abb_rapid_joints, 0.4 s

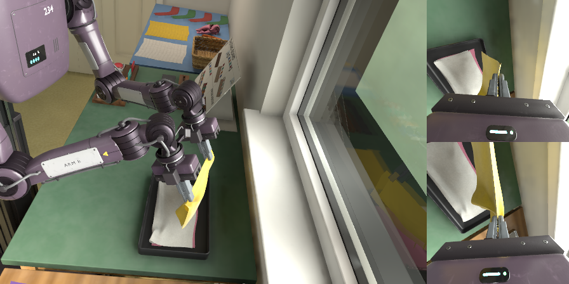R joints 19 4 -24 100 2 -92 -67, 581 -95 185, 44 -1 -90, 90 -3 44, 2. L joints 21 2 -27 98 18 -91 -82, 587 84 186, 43 -1 -90, 90 -3 43, 2. Torso joints 795. Base. Camera 693 -688 846, -10 78 -61, 96 25 16
T_ROB_R: MoveAbsJ [19.1,3.8,-24.0,99.6,2.3,-91.9,-66.5], vmax, fine, tool0;
T_ROB_R: g_MoveTo 1.9;
T_ROB_L: MoveAbsJ [20.5,2.5,-26.8,97.6,17.6,-91.4,-82.2], vmax, fine, tool0;
T_ROB_L: g_MoveTo 1.9;
Set_torso [795.4];
Set_base [0.0,0.0,0.0];

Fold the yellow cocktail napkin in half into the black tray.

T_ROB_R: MoveAbsJ [19.1,4.0,-24.1,99.6,2.4,-92.0,-66.4], vmax, fine, tool0;
T_ROB_R: g_MoveTo 0.0;
T_ROB_L: MoveAbsJ [20.6,2.6,-27.0,97.5,17.7,-91.4,-82.1], vmax, fine, tool0;
T_ROB_L: g_MoveTo 0.0;
Set_base [0.1,-0.3,0.0];
